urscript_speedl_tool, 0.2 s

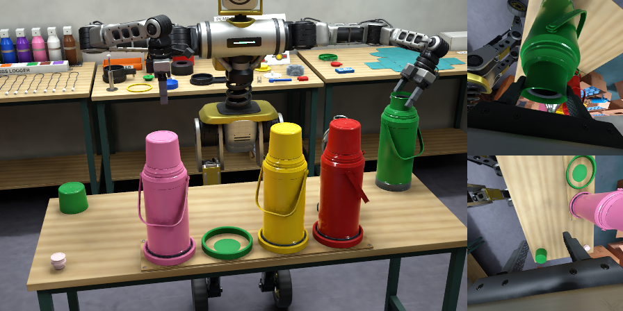R -218 564 1690, 0 100 0, 16 0 -99, 68. L 557 656 1890, -53 82 -20, 36 0 -93, 74. Base. Camera 973, -1 41 91, 100 1 0

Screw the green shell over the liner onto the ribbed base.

speedl(in_tool([0.000, 0.000, 0.000, 0.00, 0.00, 0.00]), a=5) # right
rq_move(97) # right
speedl(in_tool([-0.019, 0.001, -0.023, 0.00, 0.00, 0.00]), a=5) # left
rq_move(107) # left
set_base([0.000, 0.000, 0.00])
